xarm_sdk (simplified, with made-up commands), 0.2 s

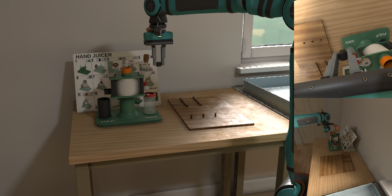R 554 323 270, 0 0 -100, 9 100 0, 22. Camera -672 712 505, 92 -25 -29, -27 -96 -3
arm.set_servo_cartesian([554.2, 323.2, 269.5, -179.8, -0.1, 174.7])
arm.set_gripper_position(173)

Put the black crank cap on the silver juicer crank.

arm.set_servo_cartesian([600.3, 367.0, 303.9, -180.0, 0.0, 174.7])
arm.set_gripper_position(111)
